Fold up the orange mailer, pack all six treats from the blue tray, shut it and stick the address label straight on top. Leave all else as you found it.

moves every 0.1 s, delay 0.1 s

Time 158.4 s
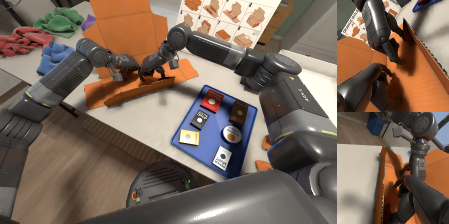C562 R484606349500600501400500502043t512508620i515588622m506544574r490540566l479539560e577563317 L458612360489598518422503437038t510487620i515413623m506456575r490460566l478461560e398578276

R510497527500509500500t500502500 Li501495500
R520495542501513501500t500502500
R531493543505515503500t502500501 Li502495501
R539494537508514505500t503497501
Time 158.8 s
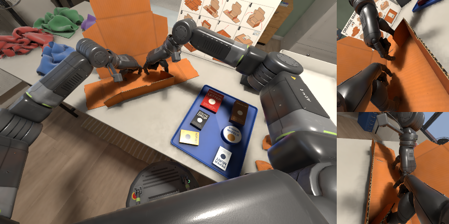C562 R488605358500600501401500512041t511510620i515588622m506544574r490540566l479539560e577562317 L458612360489598518422503437038t510488619i515413622m506456575r490460566l478461560e398578276

R543494531511512506500t504496501e536499485 Li502494501
R541494529513509508500e536501483
R536494526514505510500
R530494525514501512500 Lt501504500i501493501
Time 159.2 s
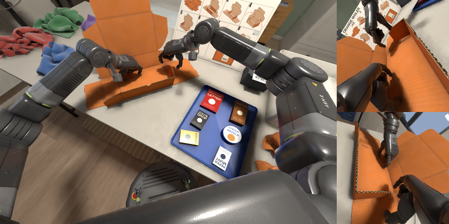C562 R506603374491598518405486528045t515506621i515588622m506544574r490540566l479539560e590562312 L457612360489598519422503437038t510488619i515413622m506456575r490460566l478461560e398578276

R524492528515501513500
R517492532515501513500
R508491536515502513500 Lt502503500i502493501
R500498536514502511500 Li502493501
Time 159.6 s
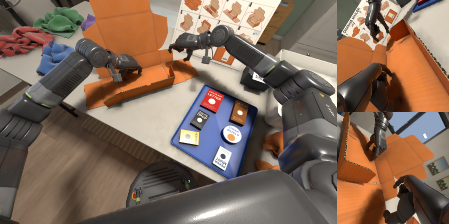C562 R514599387474589538410464524045t515506621i515588622m506544574r490540566l479539560e598567306 L457612360490598519422504437040t510490619i515413622m506456575r490460566l478461560e397578276

R494514528511501505500 Lt502502501
R494523512508501500500
R502517487503500497500e512501492 Lt501500500
R508505466499500495500 Lt502500500i502492500
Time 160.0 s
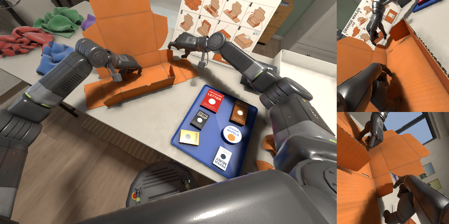C562 R513604396470581550413455520045t515506621i515588622m506544574r490540566l479539560e593576306 L457612360490598519422504437040t511490619i515413622m506456575r490460566l478461560e398578276

R505500456496500493500 Lt501500500i501492500
R493500456494499492500 Lt502500500
R479500461493499491500 Lt502500500
R468500471493499491500 Ll501499500
